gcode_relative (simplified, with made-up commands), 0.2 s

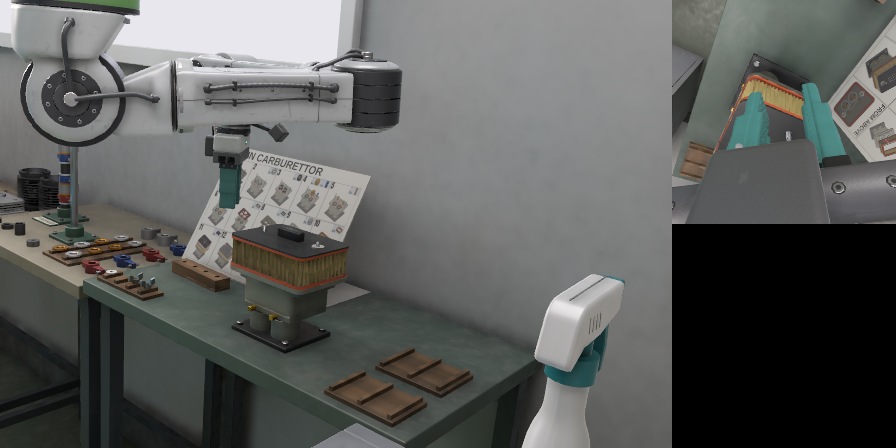R 714 157 1029, 0 0 -100, 78 63 0, 30. Base. Camera -104 -782 1306, 75 62 -24, 65 -75 8

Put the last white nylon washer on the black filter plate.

G91 G1 X-7.8 Y41.4 Z-17.3 A-0.1 B0.1 C10.8 S30.2
